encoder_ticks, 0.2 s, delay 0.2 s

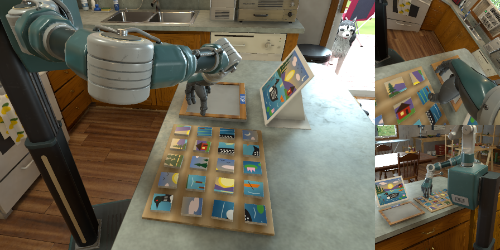R joints 92 59 -107 103 125 -62 -74, 447 -152 1043, -1 0 -100, -25 97 0, 61, tips 15 9 124, 24 85 125, 6 85 125, -10 40 66, -21 39 60. Torso joints 817. Base. Camera 286 -835 1472, 15 80 -58, 98 -20 -2
3100,2718,836,3221,3466,1348,1205,61,15,9,124,24,85,125,6,85,125,-10,40,66,-21,39,60,817,0,0,2048

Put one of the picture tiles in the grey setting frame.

3063,2727,816,3076,3461,1070,734,61,15,9,124,24,84,125,6,85,125,-10,40,66,-21,39,60,816,0,0,2048
